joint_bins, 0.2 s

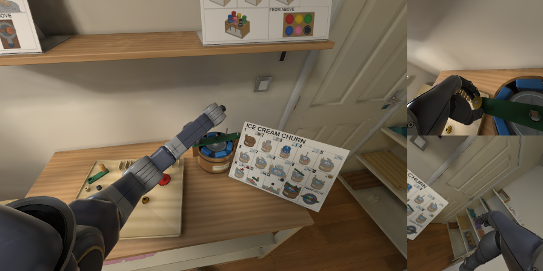R joints 105 84 -58 139 58 -85 43, 357 -402 1279, 26 -33 -91, 89 -29 36, 96, tips 15 -12 123, 21 106 124, 4 106 125, -13 107 122, -28 104 102. L joints 10 57 -47 59 1 -104 89, 621 213 1046, -1 0 -100, -37 -93 1, 25, tips 14 -27 125, 24 -67 126, 6 -67 125, -10 -40 66, -22 -39 59. Torso joints 733. Base. Camera 113 21 1598, 69 20 -69, 28 -96 0

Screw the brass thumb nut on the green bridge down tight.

128 128 128 128 128 128 128 255 128 128 128 128 128 128 128 128 128 128 128 128 128 128 128 128 128 128 127 128 129 128 53 129 125 127 128 130 127 128 129 127 128 128 128 128 128 128 128 128 128 128
